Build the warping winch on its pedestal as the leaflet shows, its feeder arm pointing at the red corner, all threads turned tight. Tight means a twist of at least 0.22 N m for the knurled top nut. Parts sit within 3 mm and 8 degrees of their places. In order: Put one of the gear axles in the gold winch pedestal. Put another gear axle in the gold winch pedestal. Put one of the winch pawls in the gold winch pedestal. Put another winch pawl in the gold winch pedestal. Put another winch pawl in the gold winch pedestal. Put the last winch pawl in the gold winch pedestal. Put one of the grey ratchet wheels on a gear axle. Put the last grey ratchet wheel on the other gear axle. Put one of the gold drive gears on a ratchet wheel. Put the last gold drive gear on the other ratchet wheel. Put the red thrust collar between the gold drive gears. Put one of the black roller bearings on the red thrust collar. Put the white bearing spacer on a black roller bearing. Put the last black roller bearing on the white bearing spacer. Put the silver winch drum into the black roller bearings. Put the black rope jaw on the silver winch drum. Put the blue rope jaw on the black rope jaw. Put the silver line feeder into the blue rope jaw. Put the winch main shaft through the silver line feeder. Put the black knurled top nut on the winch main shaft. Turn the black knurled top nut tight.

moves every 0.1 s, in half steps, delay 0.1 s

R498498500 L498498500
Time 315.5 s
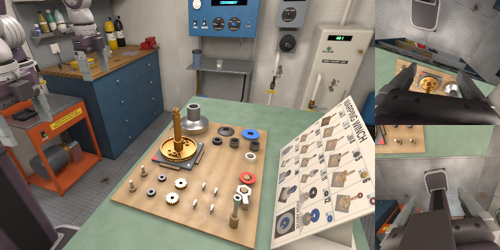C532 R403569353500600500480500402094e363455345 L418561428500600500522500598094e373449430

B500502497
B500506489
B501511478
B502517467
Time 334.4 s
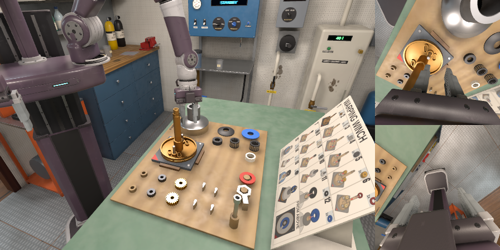C532 R389569350500600500414500449094e356455375 L498607420501599483598503522035e472486434

L531494411521460501500
L517512393513460495500
L511522388505460491500
L507528389497462489500
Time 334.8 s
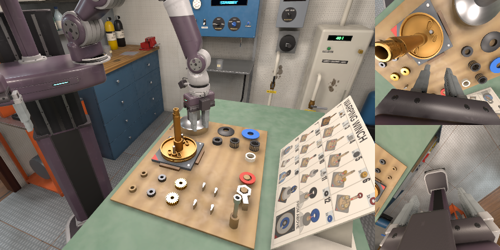C532 R390569350500600500414500449094e356455375 L506606403502600498588500548035e473487418

L507532389492462488500
L507534389491462489500
L506534388488462489500
L504534387488462489500
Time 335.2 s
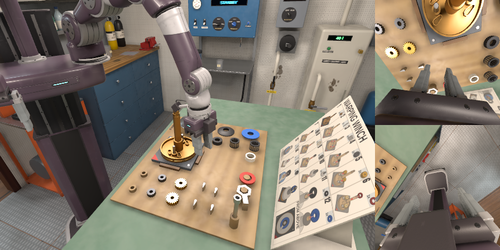C532 R389569350500600500414500449094e356455375 L508613379510600497571495570035e471496403

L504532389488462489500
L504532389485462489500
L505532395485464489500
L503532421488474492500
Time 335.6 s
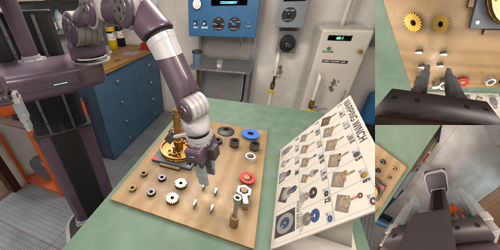C532 R389569350500600500414500449094e356455375 L509620356518598494549497587035e466510391

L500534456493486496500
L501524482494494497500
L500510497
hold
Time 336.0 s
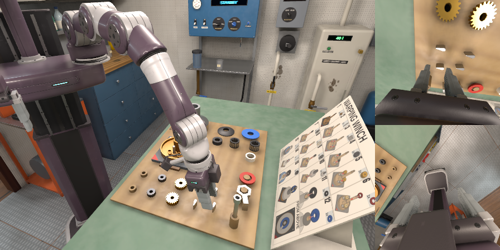C532 R389569350500600500414500449094e356455375 L510627344522597492537499593035e464521386

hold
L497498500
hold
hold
